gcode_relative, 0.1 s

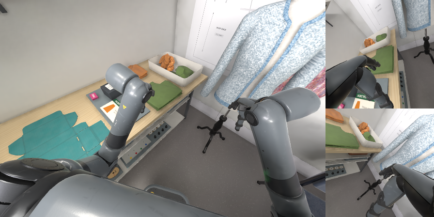R 489 -229 1013, -1 0 -100, 100 0 -1, 96, tips 17 -13 122, 29 106 123, 6 107 125, -18 107 121. L 475 184 1025, -1 0 -100, -100 0 1, 96, tips 17 13 122, 29 -106 123, 6 -107 125, -18 -107 121. Base. Camera 133 17 1408, 63 16 -76, 24 -97 0

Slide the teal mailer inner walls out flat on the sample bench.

T1 G91 G1 X0.7 Y1.2 Z-0.1
T2 G91 G1 X-0.4 Y1.0 Z0.4
M100 (base) -20.6 -0.3 2.1
